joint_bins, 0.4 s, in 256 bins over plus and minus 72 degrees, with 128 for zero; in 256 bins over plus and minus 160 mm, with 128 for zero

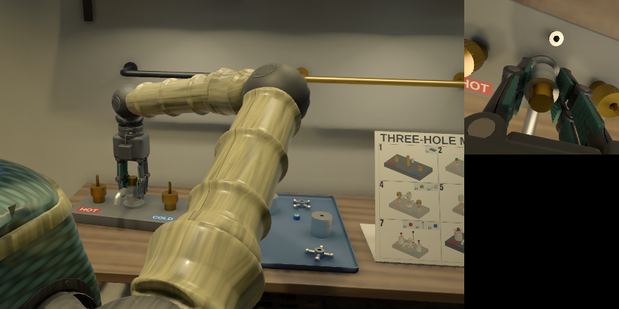R joints 110 2 70 75 115 78 57, 778 215 78, 0 0 -100, 16 -99 0, 35. Torso joints 493. Base. Camera -203 -393 536, 90 31 -30, 33 -94 2

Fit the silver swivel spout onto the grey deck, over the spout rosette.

128 128 128 128 128 128 128 114 128 128 128 128
